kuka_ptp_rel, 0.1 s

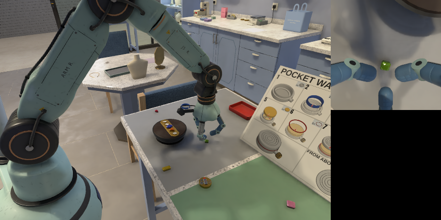R joints 21 28 102 4 40 -40, 466 -181 33, 5 -2 -100, 96 28 4, 25, tips 0 -21 132, 18 10 132, -18 10 133. Torso joints 280. Camera -71 -554 534, 58 64 -51, 72 -69 -5

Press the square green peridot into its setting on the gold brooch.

PTP_REL {A1 -0.01, A2 1.32, A3 -1.17, A4 -0.09, A5 0.98, A6 0.19}
